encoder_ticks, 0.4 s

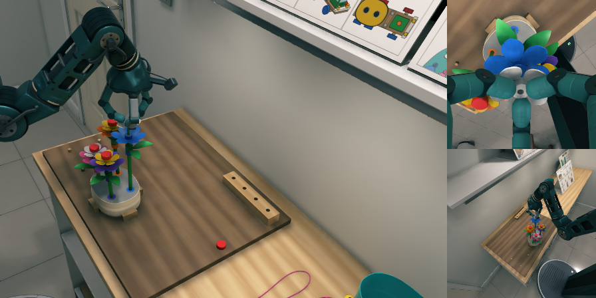R joints 20 15 121 22 -108 156, 432 -90 1083, -11 0 -99, -95 -30 11, 12, tips 0 -15 136, 12 7 136, -12 7 136. Torso joints 840. Base. Camera 119 -850 1634, 49 62 -61, 82 -58 7
2272,2223,3424,2297,823,3821,12,0,-15,136,12,7,136,-12,7,136,840,0,0,2048

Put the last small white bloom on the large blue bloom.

2272,2214,3415,2295,840,3814,0,0,-6,130,-1,3,127,1,2,127,840,0,0,2048
